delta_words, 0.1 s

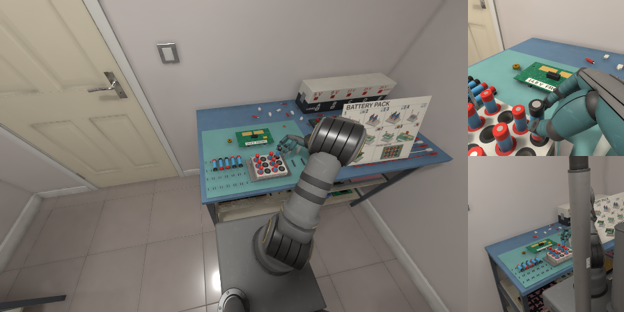R 211 554 459, -66 71 -24, -35 -1 94, 7, tips 12 24 105, 13 50 106, 5 37 56. Base. Camera 652, 0 80 61, 100 0 0

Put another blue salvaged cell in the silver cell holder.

R down 11 away 1 tipaway 1 ccw 1 tipright 3 close 7t501507498i501493498m500500499 B500500500
